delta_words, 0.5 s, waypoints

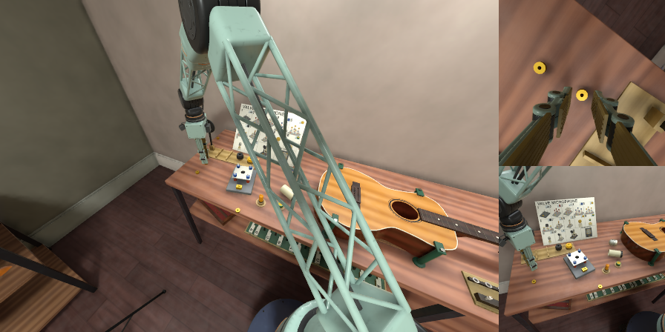R -255 603 743, 1 100 0, -5 0 100, 35. Base. Head -5 42. Camera 653, 0 67 74, 100 0 0

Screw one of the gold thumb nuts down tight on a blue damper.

R left 1 down 24 tipaway 0 open 1 B500500500
